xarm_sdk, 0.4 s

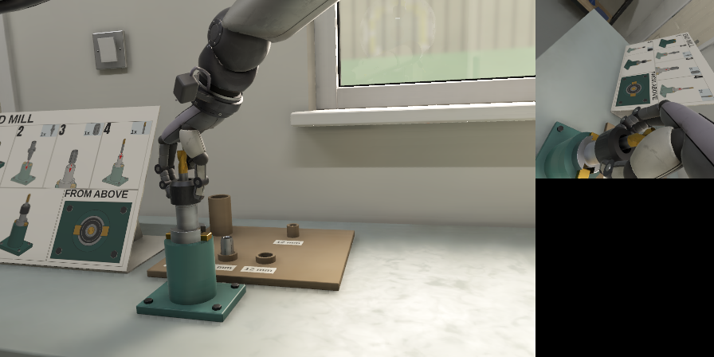R 423 -118 946, 0 -1 -100, 49 87 -1, 31, tips 12 17 104, 20 61 105, 5 60 105, -8 35 48. Base. Camera -113 -314 1051, 97 16 -17, 16 -99 -4
arm.set_servo_cartesian([423.3, -117.8, 946.0, -179.4, 0.0, 150.8])
arm.set_gripper_position(328)
arm.move_thumb(11.7, 16.9, 104.3)
arm.move_index(20.2, 61.1, 105.4)
arm.move_middle(5.1, 60.2, 104.7)
arm.move_ring(-8.1, 34.8, 48.0)
base.move(0.0, 0.0, 0.0)

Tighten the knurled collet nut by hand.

arm.set_servo_cartesian([421.6, -116.4, 946.3, -179.9, 0.0, 115.0])
arm.set_gripper_position(174)
arm.move_thumb(15.4, 36.9, 99.2)
arm.move_index(18.3, 48.2, 102.4)
arm.move_middle(5.1, 51.8, 101.8)
arm.move_ring(-8.1, 35.3, 47.5)
base.move(0.0, -0.1, 0.0)
